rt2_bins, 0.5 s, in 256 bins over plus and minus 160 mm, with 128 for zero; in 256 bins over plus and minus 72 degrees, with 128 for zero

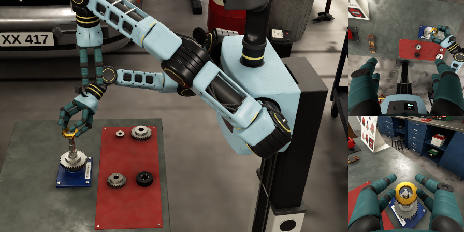R 586 -225 208, 61 61 -50, 70 -71 0, 36, tips 19 -26 131, 19 26 131, -19 30 131, -19 -30 131. L 494 -19 557, 0 0 -100, 0 -100 0, 112, tips 19 66 131, 19 -66 131, -19 -66 131, -19 66 131. Base. Camera 483 1188 1278, -14 -79 -59, -99 16 3

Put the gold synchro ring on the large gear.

0 128 128 86 128 128 128 171 128 128 128 128 128 128 128 125 127 128 130 127 128 128 128 128 128 128 0 128 128 128 128 128 128 128 128 128 128 128 128 128 128 128
